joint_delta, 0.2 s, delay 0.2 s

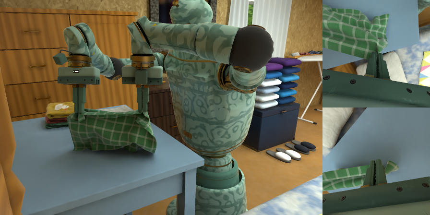R joints 102 -8 -53 57 109 -127 45, 620 77 992, 16 24 -96, 83 -55 0, 2. L joints 131 44 -94 116 149 -115 -13, 458 175 995, 4 1 -100, -83 55 -3, 3. Torso joints 191. Base. Camera 748 785 1204, -48 -83 -30, -86 50 -1

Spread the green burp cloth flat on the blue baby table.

R554550467563608440662498 L536491525462554444427501 B500500500
